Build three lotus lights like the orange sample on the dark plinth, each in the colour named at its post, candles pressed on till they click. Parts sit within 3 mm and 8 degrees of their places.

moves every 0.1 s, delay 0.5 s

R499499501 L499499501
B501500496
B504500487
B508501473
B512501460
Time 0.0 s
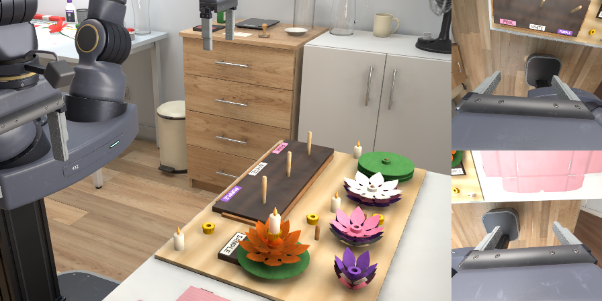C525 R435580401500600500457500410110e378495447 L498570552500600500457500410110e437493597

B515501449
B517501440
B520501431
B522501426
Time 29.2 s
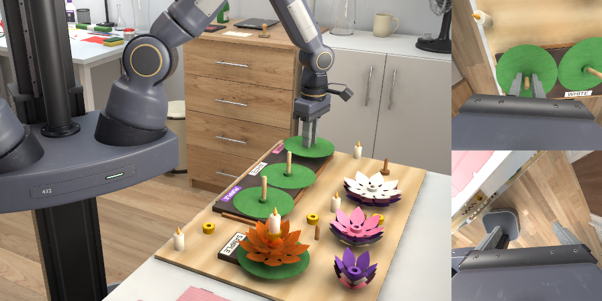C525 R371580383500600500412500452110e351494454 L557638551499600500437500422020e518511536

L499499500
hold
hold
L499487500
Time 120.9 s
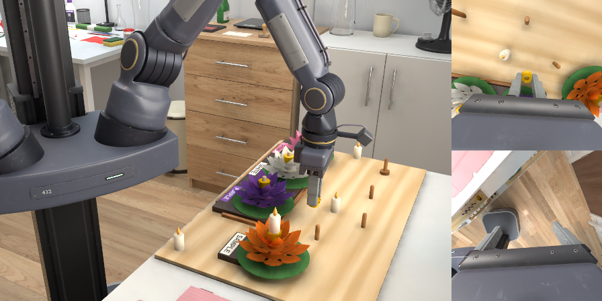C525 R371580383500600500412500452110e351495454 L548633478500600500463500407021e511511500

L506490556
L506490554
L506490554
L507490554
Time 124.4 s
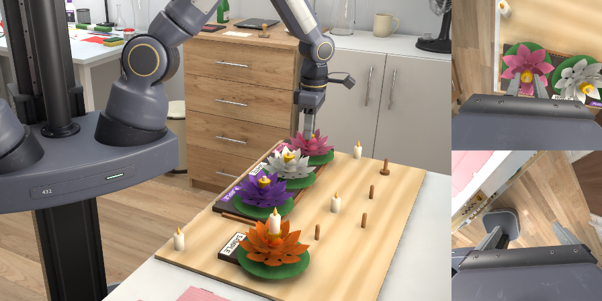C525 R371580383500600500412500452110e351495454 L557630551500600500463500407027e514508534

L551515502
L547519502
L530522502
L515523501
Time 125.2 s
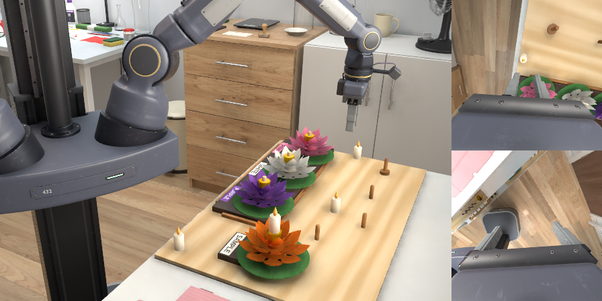C525 R371580383500600500412500452110e351495454 L586625552499600501463500407031e526520532

hold
hold
L499506501
L499514502
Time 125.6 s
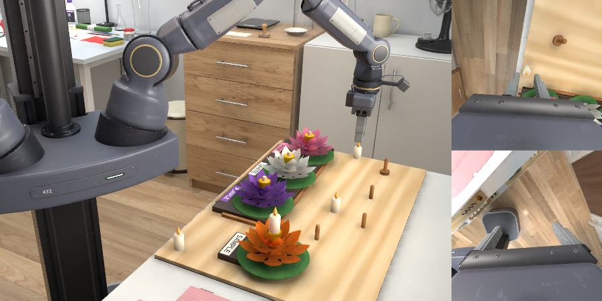C525 R371580383500600500412500452110e351495454 L590632552499600500463500407031e531526532

L499520501
L499521501
L499517500
L499513501
L499506501
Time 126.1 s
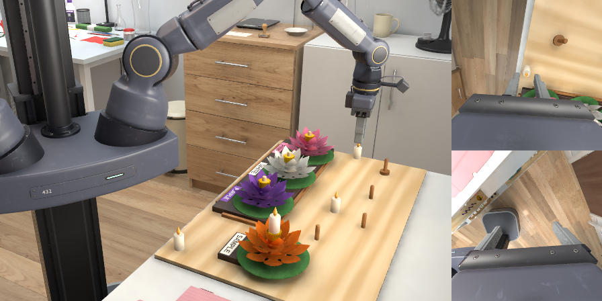C525 R371580383500600500412500452110e351495454 L590634552499600500463500407031e531527532

hold
hold
L499499500500500500482
hold
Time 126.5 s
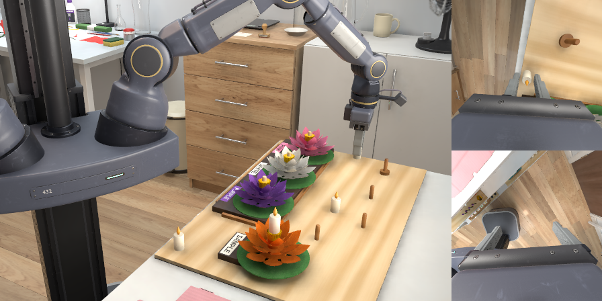C525 R371580383500600500412500452110e351495454 L590642552499600500463500407031e534532532

hold
hold
hold
hold
L499499500500500499491
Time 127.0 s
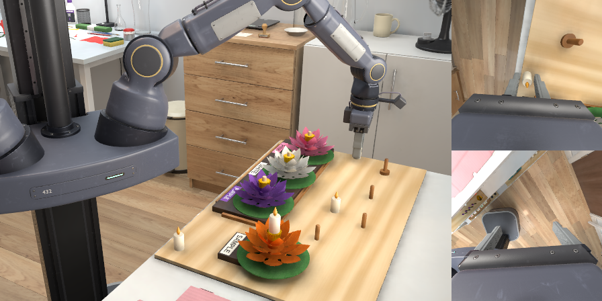C525 R371580383500600500412500452110e351495454 L590643552499600501463500407031e534533532

hold
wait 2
L498487501
L495474501
L485462500
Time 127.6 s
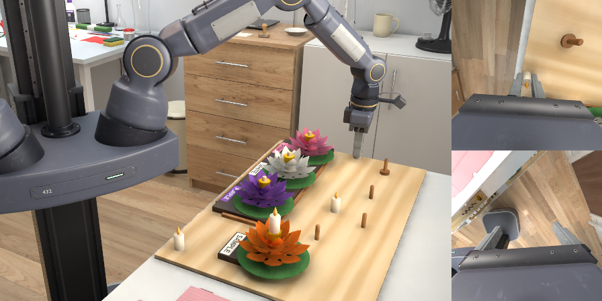C525 R371580383500600500412500452110e351495454 L590643552500600501463501407018e534532532

L473459499
L460463498
L451473498
L447480498
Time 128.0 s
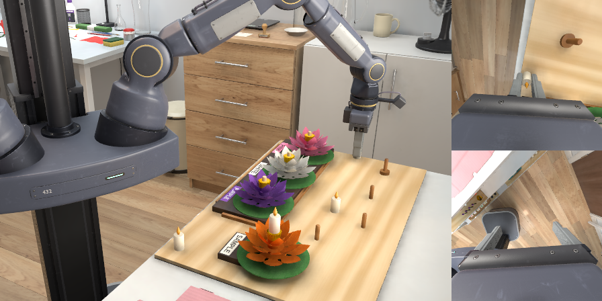C525 R371580383500600500412500452110e351495454 L590642552500600501463501407018e534531532

L448485498
L461496499
L475505499
L489506500
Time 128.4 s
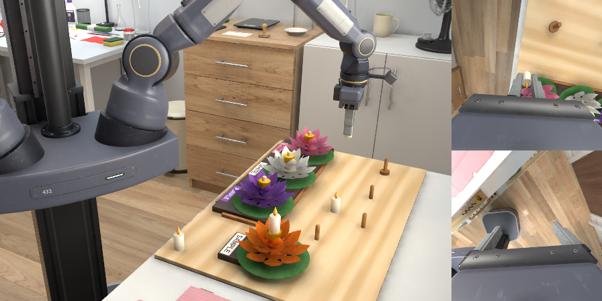C525 R371580383500600500412500452110e351495454 L580626552501600501463501407018e523516532

hold
L499500501
hold
hold
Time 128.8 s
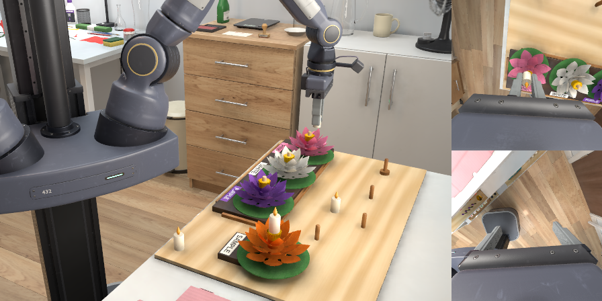C525 R371580383500600500412500452110e351495454 L559621551501600501463501407018e509504535

hold
L500501500
L500503500
L500506501
L499509501
L499511500
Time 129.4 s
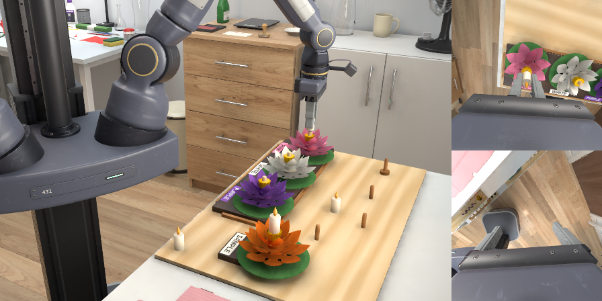C525 R371580383500600500412500452110e351495454 L557622551500600501463501407018e509504535

L500511501
L499508501
hold
hold
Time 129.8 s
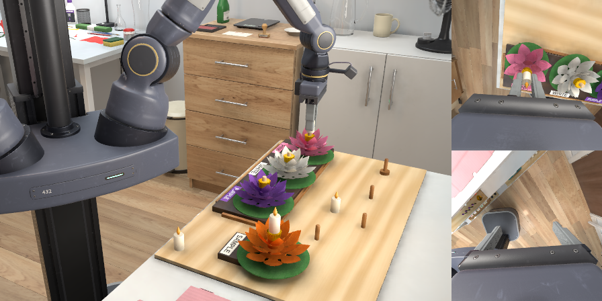C525 R371580383500600500412500452110e351495454 L557624551500600501463501407018e510505534

L500502501
L499498501
L499497501
L499497501500500500500
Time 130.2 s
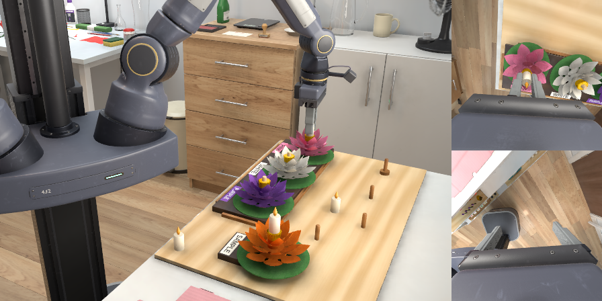C525 R370580383500600500412500452110e351495454 L557626551500600500463500407018e512506534

hold
hold
L500498500
L500500500500500500511
hold
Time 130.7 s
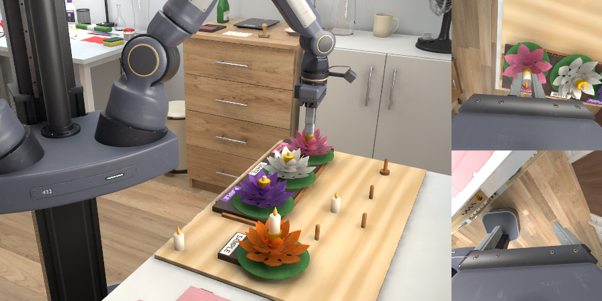C525 R371580383500600500412500452110e351495454 L557626551499600500463500407018e511506534

hold
hold
hold
hold
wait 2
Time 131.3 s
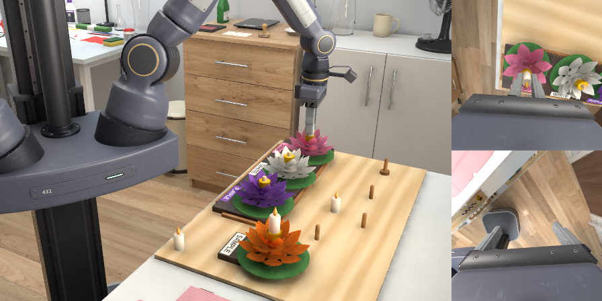C525 R371580383500600500412500452110e351495454 L557626551499600500463500407019e512506534

L499488501
L499476500
L500463497
L500458492
L501469476
L502489459
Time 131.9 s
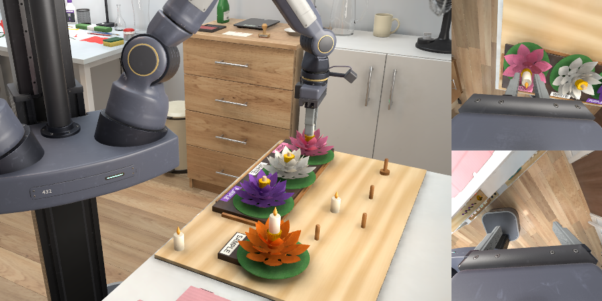C525 R371580383500600500412500452110e351495454 L557626551499600501463500407029e512506534

L503505450
L503511449
L503513450
L503514449e512507477
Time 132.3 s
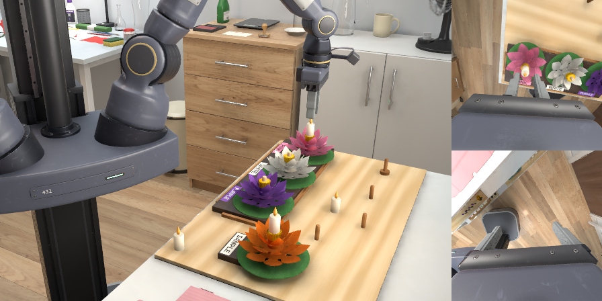C525 R371580383500600500412500452110e351495454 L557612549500600500463500407029e502500536

L503514450e513508474
L503513450e512509474
L503513449e512511473
L503514451e511513472
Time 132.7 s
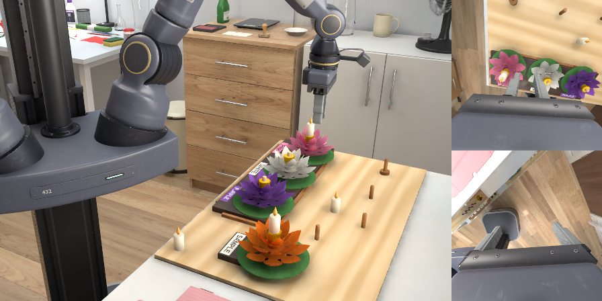C525 R371580383500600500412500452110e351495454 L558612529499600501463501407029e502499532

L502517454e512515471
L502521459e513517471
L501523474
L500522488
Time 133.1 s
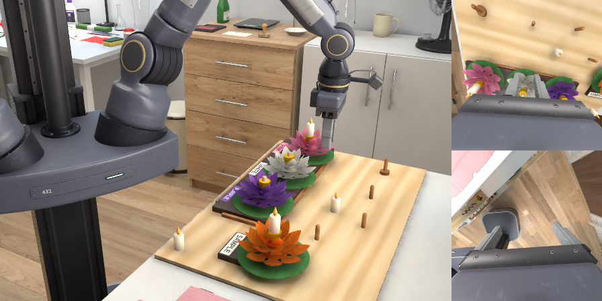C525 R371580383500600500412500452110e351495454 L560618507499600501463501407029e508503521

L500513498
L500504500
hold
hold
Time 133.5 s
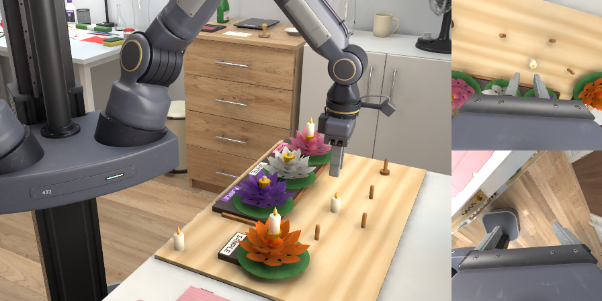C525 R371580383500600500412500452110e351495454 L561626488499600501463501407029e513509509

L500506502
L500514503
L499520502
L499521501
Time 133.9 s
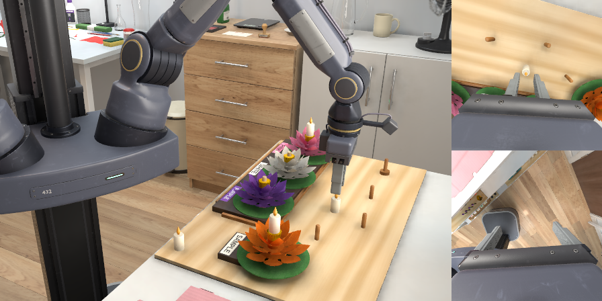C525 R371580383500600500412500452110e351495454 L561632484499600501463500407029e516513505

L499518501
L500513501
hold
L499502501
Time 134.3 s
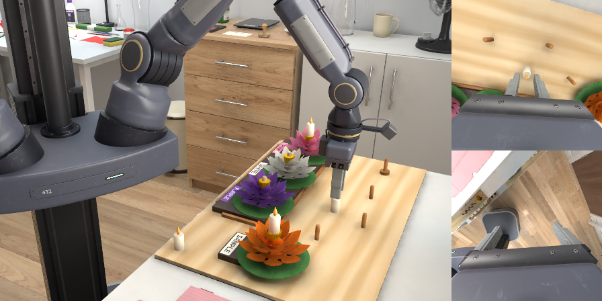C525 R371580383500600500412500452110e351495454 L561636485499600501463500407029e517515504

hold
L499499500499500500483
hold
L500499501
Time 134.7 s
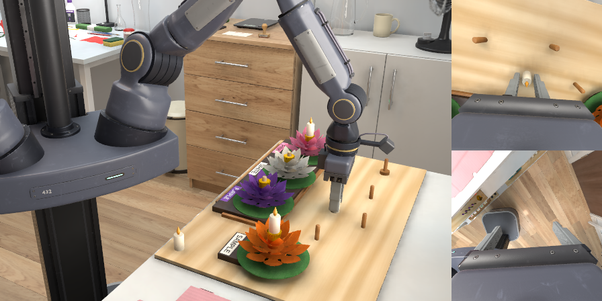C525 R371580383500600500412500452110e351495454 L561643485499600501463500407029e520519502

hold
hold
hold
L499499500500500500492
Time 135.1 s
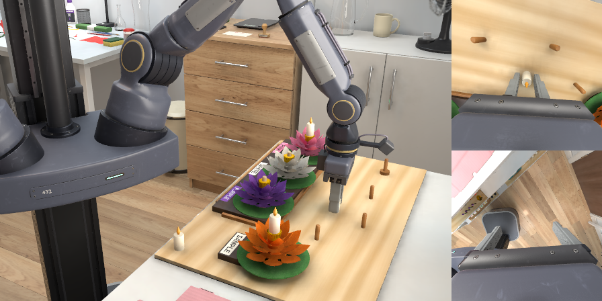C525 R371580383500600500412500452110e351495454 L561643485499600500463500407029e521520502

hold
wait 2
L498489501
L496478501
L487469502
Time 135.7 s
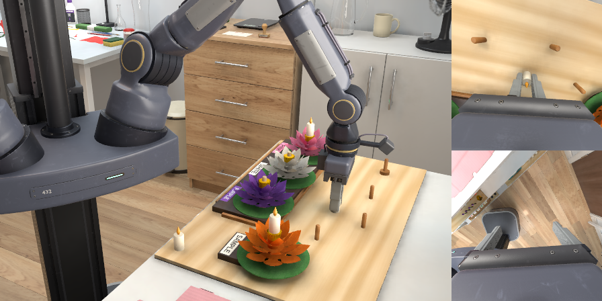C525 R371580383500600500412500452110e351495454 L561643485499600500463500407019e521520503

L476465503
L466469504
L457477504501500500500
L452482504
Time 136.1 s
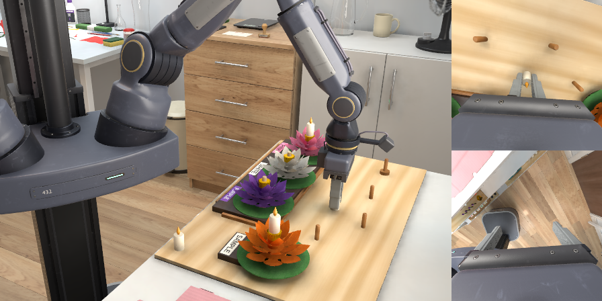C525 R371580383500600500412500452110e351495454 L561640485499600500463500407019e520519503

L451483505
L453485505
L456487505
L467497503
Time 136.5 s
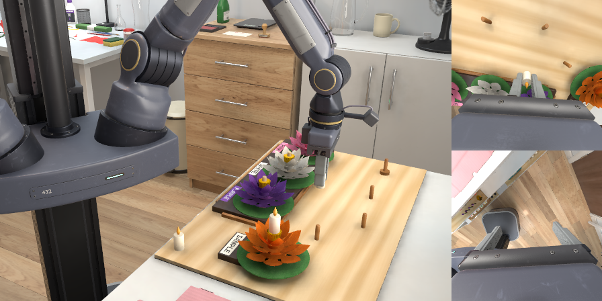C525 R371580383500600500412500452110e351495454 L550627486500600500463500407019e510507508

L480506502
L492507501
hold
hold
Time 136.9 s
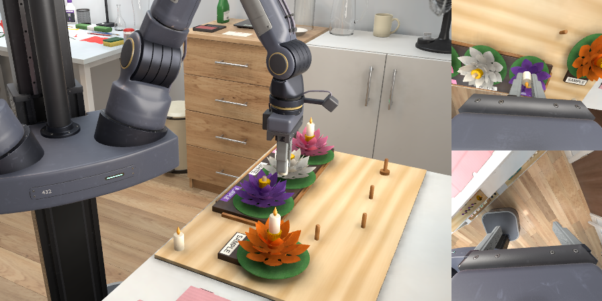C525 R371580383500600500412500452110e351495454 L530621488500600500463500407019e498498515

hold
L500501501
L500503501
L500507501
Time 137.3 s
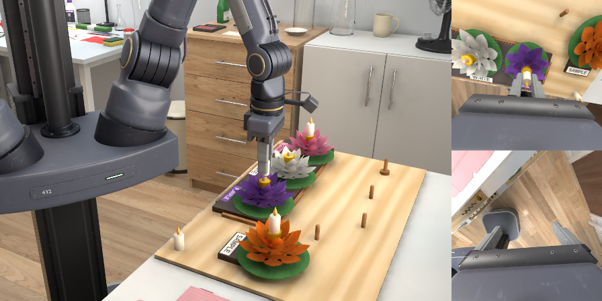C525 R371580383500600500412500452110e351495454 L522622488500600501463501407019e494496517

L500510501
L500511501
L500511501
L499508501
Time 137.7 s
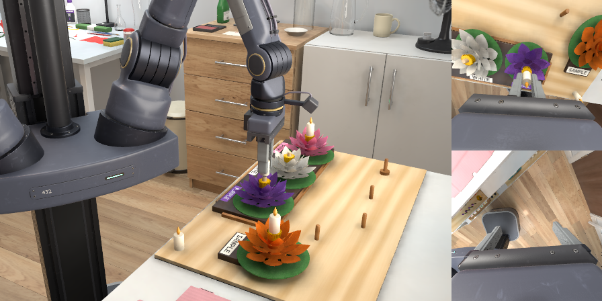C525 R371580383500600500412500452110e351495454 L523622488500600501463500407019e495496517

hold
hold
hold
L499502501
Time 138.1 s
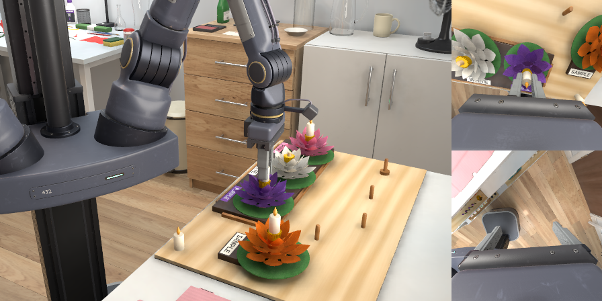C525 R371580383500600500412500452110e351495454 L523626488500600500463500407019e497498514

L499498501
L499497501
hold
hold
hold
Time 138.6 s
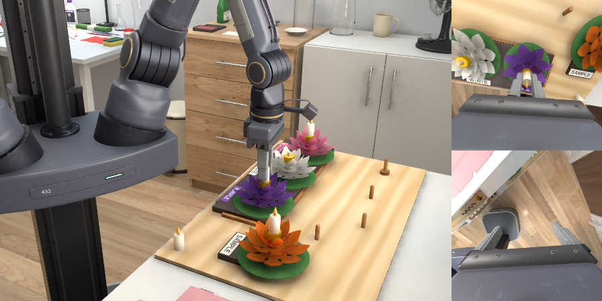C525 R370580383500600500412500452110e351495454 L523626488500600500463500407019e497498513

L500499501
L500500501500500500511
hold
hold
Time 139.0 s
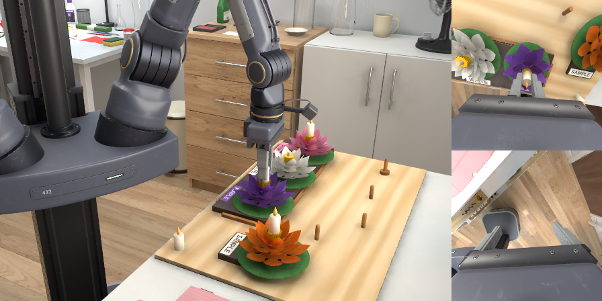C525 R371580383500600500412500452110e351495454 L522626489500600500463500407018e497498514

hold
hold
L500500500
hold
hold
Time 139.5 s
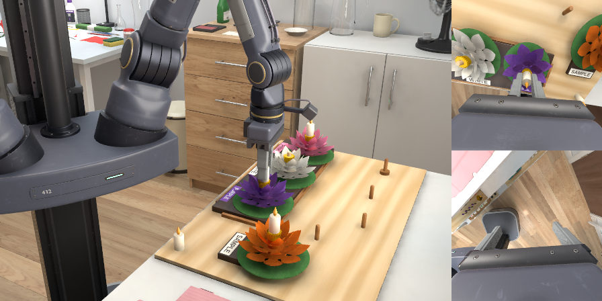C525 R371580383500600500412500452110e351495454 L522626488500600500463500407018e497498514

hold
L499488501
L499475501
L497463499
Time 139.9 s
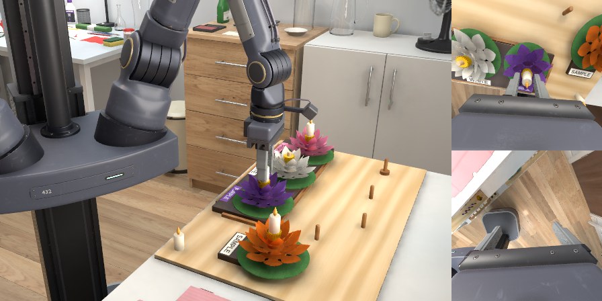C525 R371580383500600500412500452110e351495454 L523626488500600500463500407029e497498514

L492460494
L479477483
L466498472
L459512466
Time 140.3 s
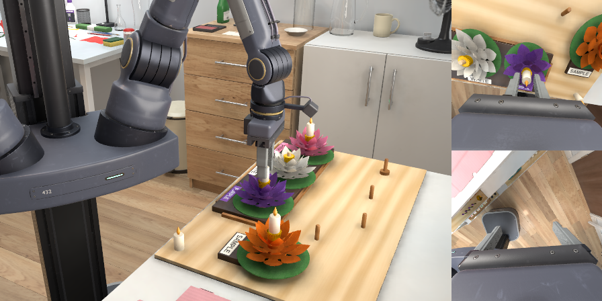C525 R371580383500600500412500452110e351495454 L523623488500600500463500407029e496497515

L459514465
L460514467
L459514467
L459514466
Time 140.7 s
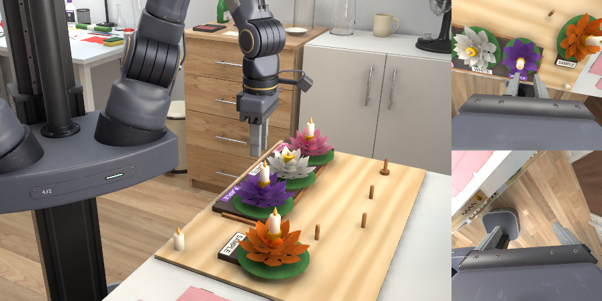C525 R371580383500600500412500452110e351495454 L514612482500600500463500407029e488493525

L460514466
L463518468
L467522473
L479524483
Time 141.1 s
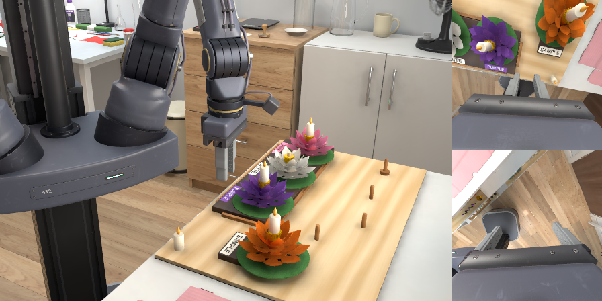C525 R371580383500600500412500452110e351495454 L499617469500600501463501407029e486494513

L491522493
L498513499
L500504500
L500500501
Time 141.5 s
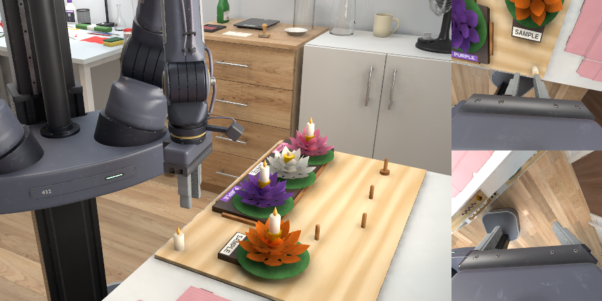C525 R370580383500600500412500452110e351495454 L483624455500600501463501407029e479497496

hold
hold
hold
hold
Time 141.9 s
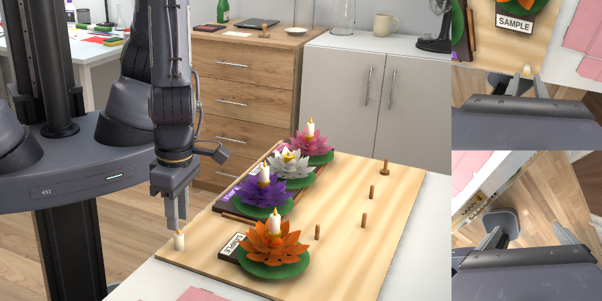C525 R370580383500600500412500452110e351495454 L479632451500600501463500407029e476502484

L501499501
hold
L501500501
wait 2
L500506501
L500514501
L500520501
L500522501
L500518501
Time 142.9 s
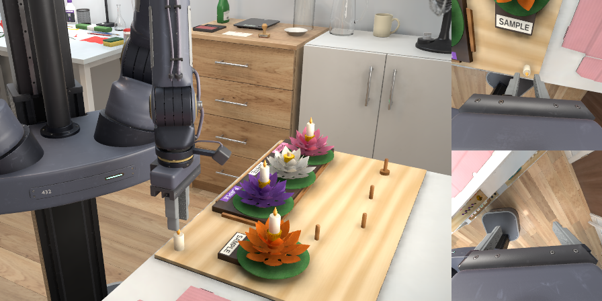C525 R370580383500600500412500452110e351495454 L479632451500600500463500407029e477502484

L500513501
L500507501
hold
hold
